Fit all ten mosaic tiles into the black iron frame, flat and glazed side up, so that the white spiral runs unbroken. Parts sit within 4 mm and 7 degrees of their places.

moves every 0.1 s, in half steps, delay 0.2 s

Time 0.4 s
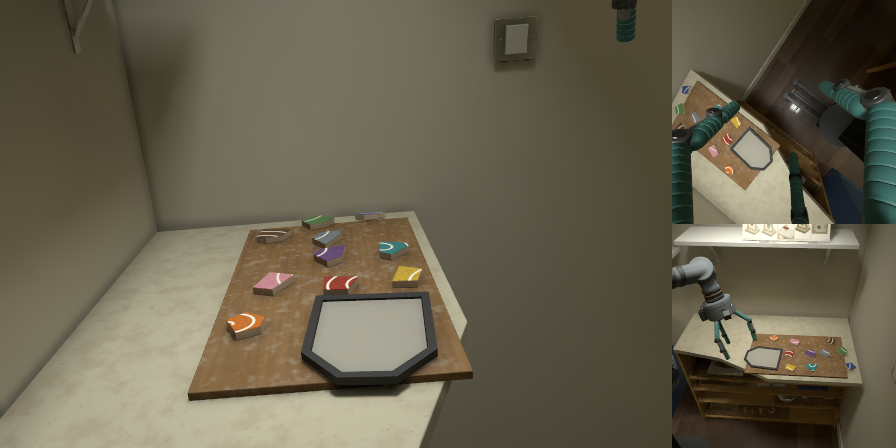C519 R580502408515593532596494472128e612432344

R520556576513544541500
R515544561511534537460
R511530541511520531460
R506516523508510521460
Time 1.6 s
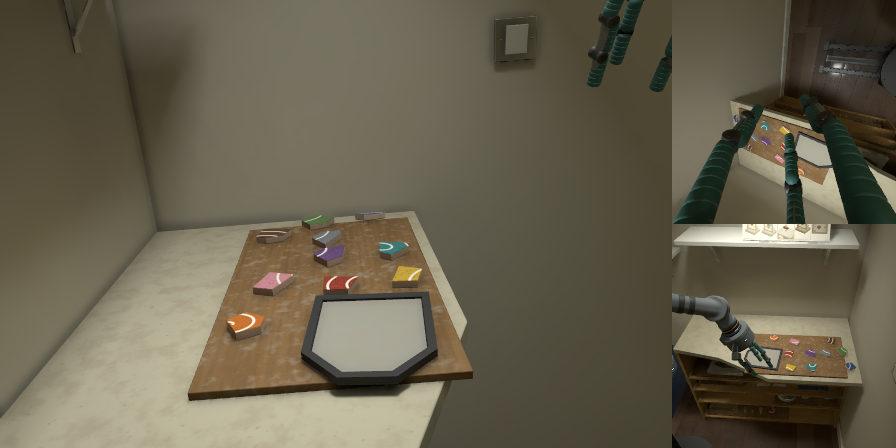C519 R585516427493591541574532441066e618433347

B521500520
B529499528
B537499535
B545498541
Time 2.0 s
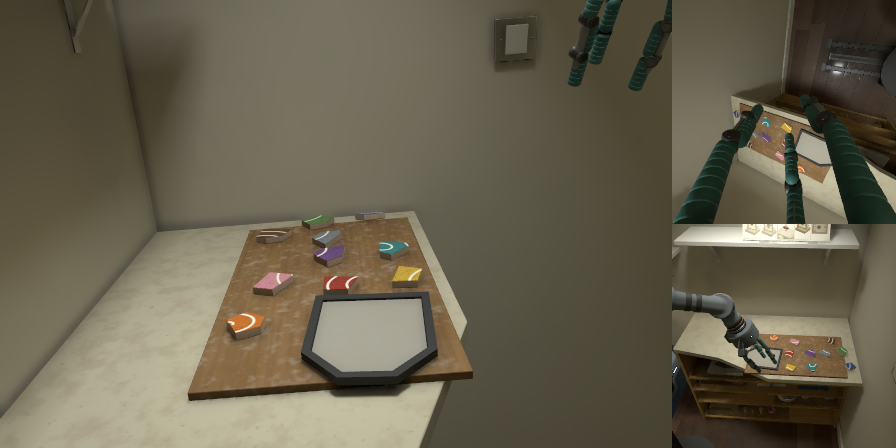C519 R577516433491591541578532446066e614433356

B551495547
R500502504 B556493553
B561491557
B564487560
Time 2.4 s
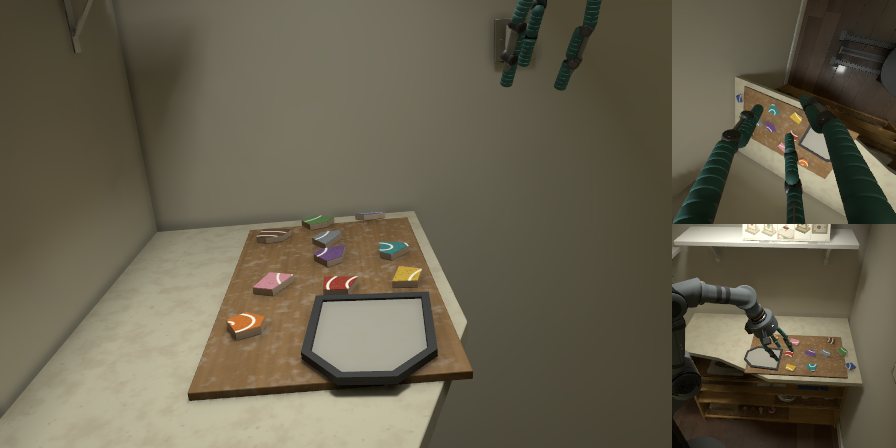C519 R557516450486591539584532457066e605433378

R498500502 B566483562
B566481563
B566478563
B563474562
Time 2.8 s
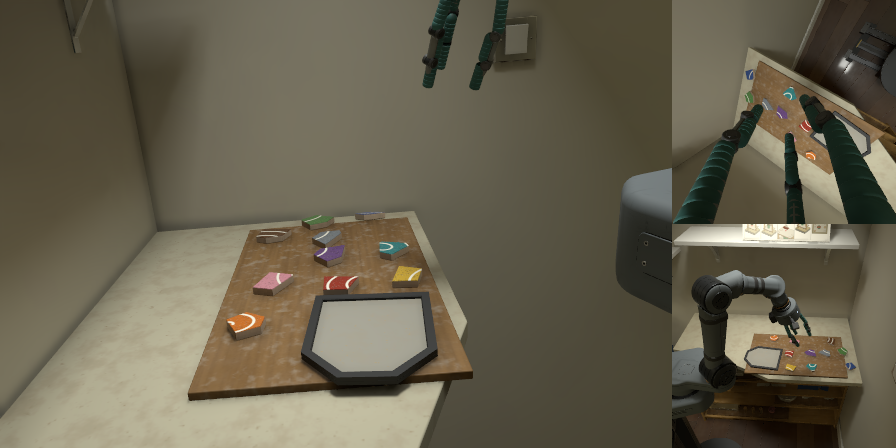C519 R533516468479591535591532473066e593433406

B560472560
B555471557
B550471554
B544473549
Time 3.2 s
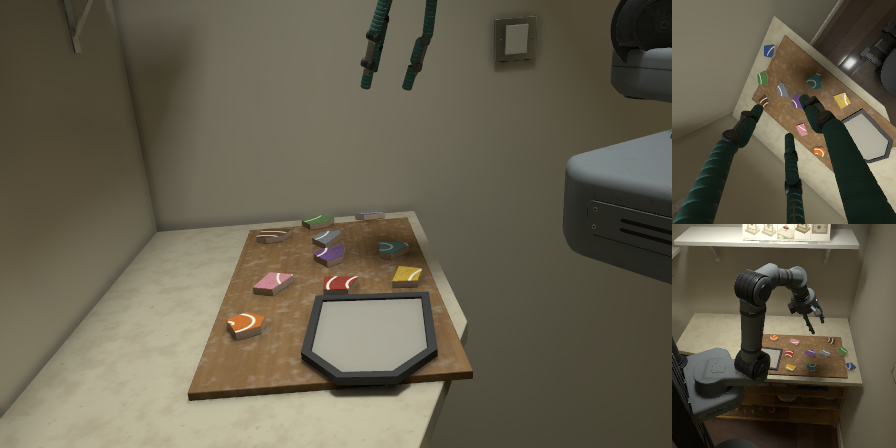C519 R511516481473591531594532490066e582433432

B537474543
B530476537
B524481530
B517486522
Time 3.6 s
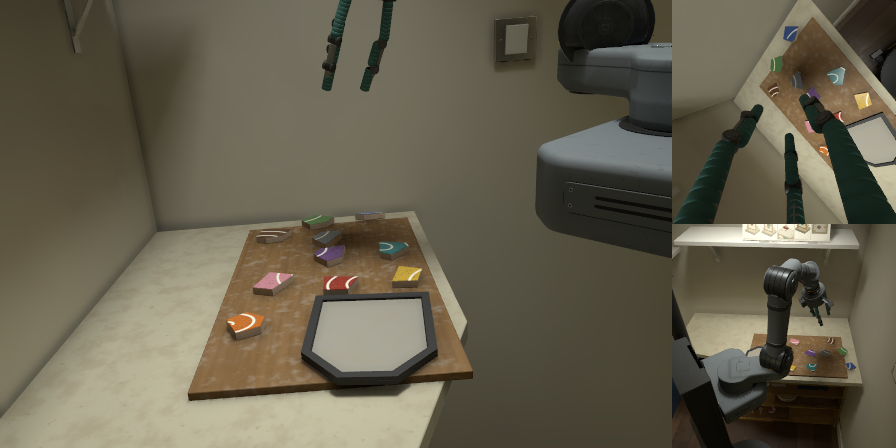C519 R498516488469591527595531503066e574433449

B507494514
B501500507
hold
hold
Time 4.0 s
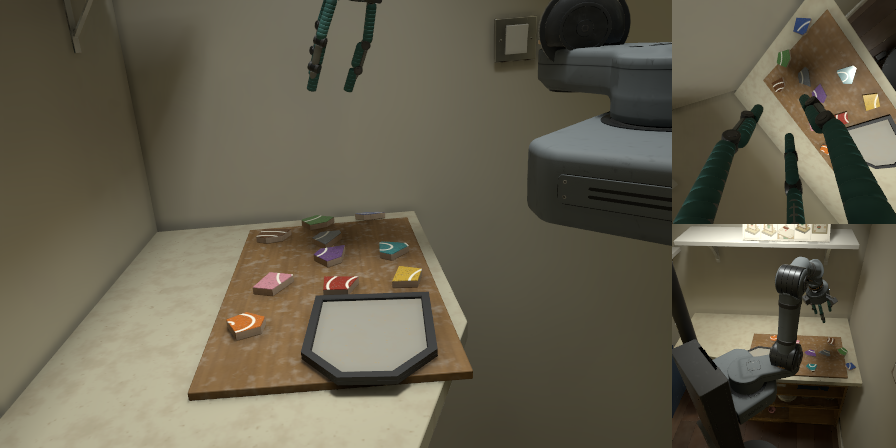C519 R493516489467591525595532508066e571433453

hold
hold
hold
hold
